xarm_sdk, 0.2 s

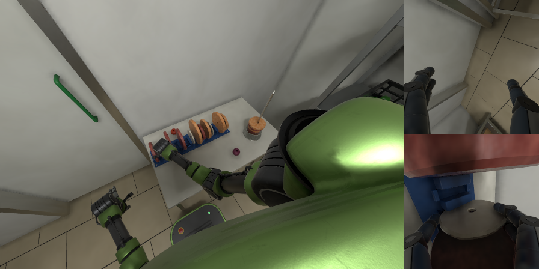R 615 -26 78, 71 -6 -71, 71 0 71, 96, tips 0 -66 146, 12 48 147, -12 47 147. L 448 327 42, 60 18 -78, -75 -21 -63, 126, tips 0 75 145, 12 -74 147, -12 -74 147. Base. Head -29 56. Camera 96 -33 922, 49 -27 -83, -48 -88 0
right.set_servo_cartesian([614.7, -25.8, 78.1, 135.0, 2.3, 87.7])
right.set_gripper_position(650)
right.move_thumb(0.0, -66.3, 145.7)
right.move_index(11.5, 47.5, 146.7)
right.move_middle(-11.5, 46.9, 146.5)
left.set_servo_cartesian([448.2, 327.1, 42.4, -141.0, 0.3, -74.0])
left.set_gripper_position(850)
left.move_thumb(0.0, 75.2, 145.4)
left.move_index(11.5, -74.1, 146.5)
left.move_middle(-11.5, -74.1, 146.5)
base.move(0.0, 0.0, 0.0)
head.move(-28.6, 55.6)

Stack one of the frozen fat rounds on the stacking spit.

right.set_servo_cartesian([612.8, -26.2, 87.3, 135.1, 2.3, 87.7])
right.set_gripper_position(535)
right.move_thumb(0.0, -60.6, 146.6)
right.move_index(11.5, 44.8, 146.8)
right.move_middle(-11.5, 43.3, 146.5)
left.set_servo_cartesian([448.2, 327.0, 42.5, -141.0, 0.4, -74.0])
